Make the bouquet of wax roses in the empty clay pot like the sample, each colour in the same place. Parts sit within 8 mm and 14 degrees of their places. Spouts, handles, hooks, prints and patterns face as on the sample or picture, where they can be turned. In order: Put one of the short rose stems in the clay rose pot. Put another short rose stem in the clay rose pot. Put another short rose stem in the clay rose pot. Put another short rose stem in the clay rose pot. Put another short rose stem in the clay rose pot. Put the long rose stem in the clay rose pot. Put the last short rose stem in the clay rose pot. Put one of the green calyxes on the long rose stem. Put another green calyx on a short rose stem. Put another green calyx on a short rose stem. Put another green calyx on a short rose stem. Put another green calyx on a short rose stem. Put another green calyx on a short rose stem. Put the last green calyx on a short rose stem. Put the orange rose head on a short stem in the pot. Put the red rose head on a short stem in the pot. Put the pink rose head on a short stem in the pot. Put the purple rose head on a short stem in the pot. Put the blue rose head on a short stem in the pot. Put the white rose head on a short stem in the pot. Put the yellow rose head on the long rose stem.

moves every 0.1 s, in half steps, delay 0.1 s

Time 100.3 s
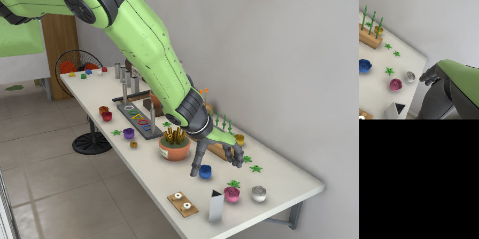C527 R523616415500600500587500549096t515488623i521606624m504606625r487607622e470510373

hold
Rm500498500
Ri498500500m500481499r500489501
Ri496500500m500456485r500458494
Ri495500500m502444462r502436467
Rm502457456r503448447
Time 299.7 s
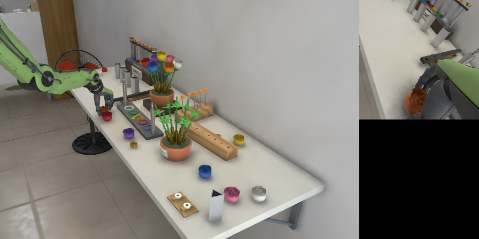C527 R415657586500600500539500592049t515516624i524580625m506580625r490540565e385588496

Rt500503500i500496500m500496500
Rt500504500i500495500m500495500
Rt500505500i500495500
Rt500504500i500496500m500496500
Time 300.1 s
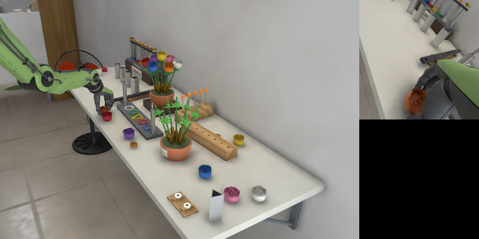C527 R415657586500600500539500592044t515518624i524576625m506577625r490540566e385588496

Rt500504500i500495500m500495500
Rt500499500i500499500
Rt499500500m500501500
Rt501511498i499496499m500497499r500500499
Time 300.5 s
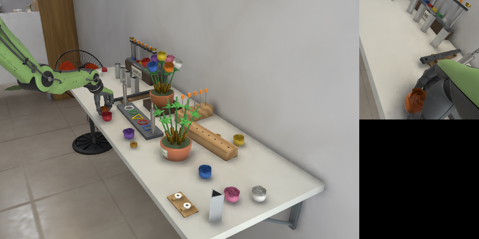C527 R415657585500600500539500592040t515518625i524574625m506573625r490540566e385588496

Rt502523495i499490498m500492497r500500497
Rt503530492i499486497m500487496
Rt502526493i499485497r500500497
Rt502526493i498484497m499486496r500500497
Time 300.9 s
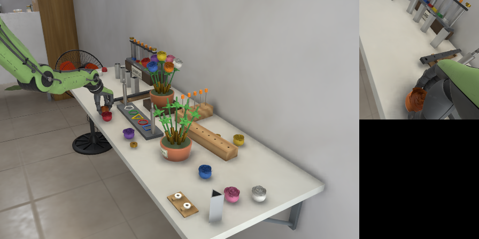C527 R415657585500600500539500592036t515522624i524574625m506573625r490540564e385588496

Rt502525493
Rr500500497
Rr500500497
R500488500
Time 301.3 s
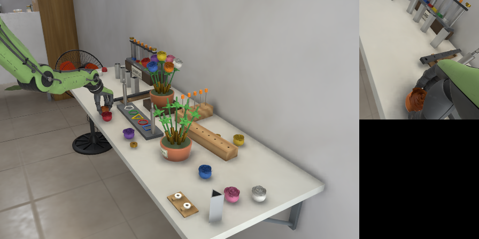C527 R415657585500600500539500592035t515522624i524573625m506572625r490540561e385588496

R500466500t503526492r500501497
R500440497
R501416492500502500500
R508400481500506500500r500501499
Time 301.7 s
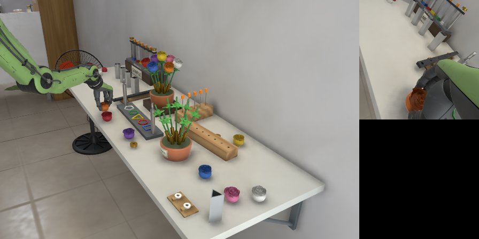C527 R415648585500600500539500592035t515523624i524573625m506572625r490541557e384590493

R521394468498510501500
R542404457494514499500
R565424450489516496500i498484496r500501499
R581444442487518493500
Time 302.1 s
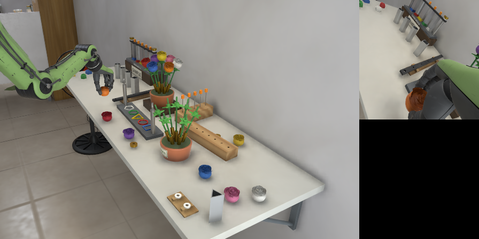C527 R420629579500600499545501589035t515523624i524573625m506572625r490542556e387591489

R590458437484516489500
R595466433481516489500
R594468432481516489500
R591470429483516488500
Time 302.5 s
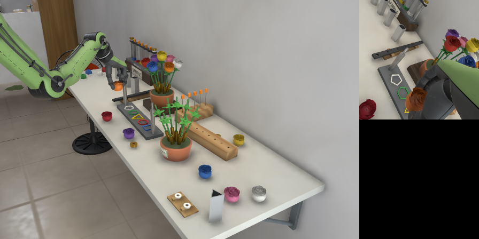C527 R441618564507599485558508581035t515523624i523573625m505572625r490543556e402588484

R589470426485518487500
R587468422487520487500
R585466421487522487500
R585466421490526487500
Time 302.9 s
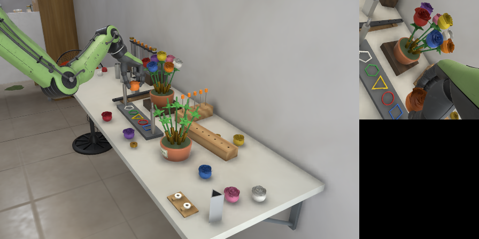C527 R461611548513596474569510571035t515523624i523573625m505572625r490543556e414583476

R587466422495528486500
R583468428499530486500
R578474434503532488500
R565482447504528489500t502525493
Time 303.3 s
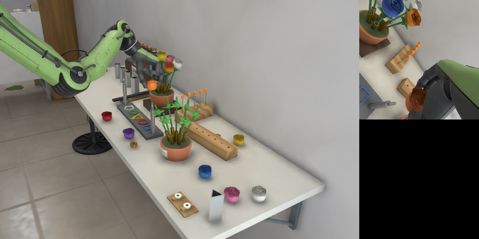C527 R479605532516593468584504554035t515523624i523573625m505572625r490543556e424577468

R548492460505520491500
R530498477505512494500
R513500490503506498500
hold
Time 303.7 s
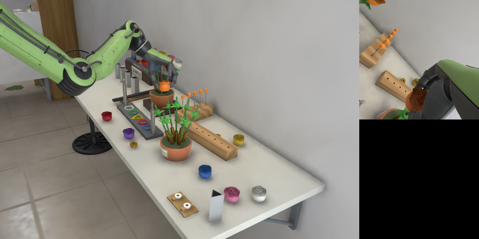C527 R488603525517594469590498543035t515523624i523573625m505572625r490543556e427575464

hold
hold
hold
R501504492499502498500
R503510485500504497500
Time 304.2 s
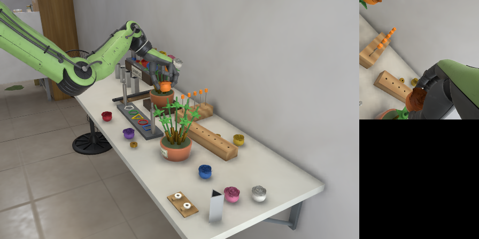C527 R488603525517594469591498542035t515523624i523573625m505572625r490543556e427575463

R505516484
R505516486
R502510493500502500500
hold
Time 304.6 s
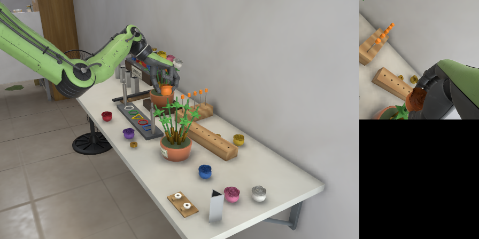C527 R489606522517593469591497540035t515523624i523573625m505572625r490543556e427576461

hold
hold
R499500498
R500502497
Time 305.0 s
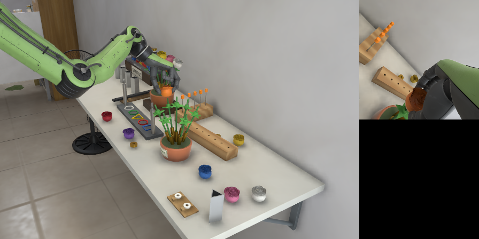C527 R489607522517594469592497540035t515523624i523573625m505572625r490543556e427576461

R500506497502502499500
R502510496
R502510496t501525493
R502510499
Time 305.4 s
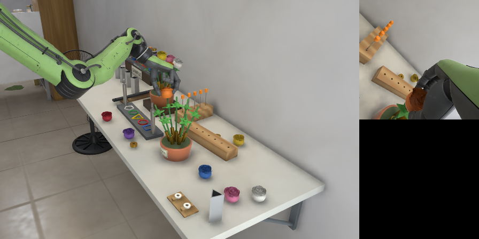C527 R490609521517594470592496539035t515523624i523573625m505572625r490543556e427576460

R502510499
R500510497
R502512493
R504516492
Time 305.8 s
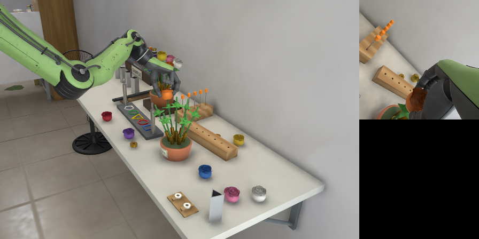C527 R490610521517594470592495539035t514523624i523573625m505572625r490543556e427576459

R504518492
R502518493
R504518495
R502518493
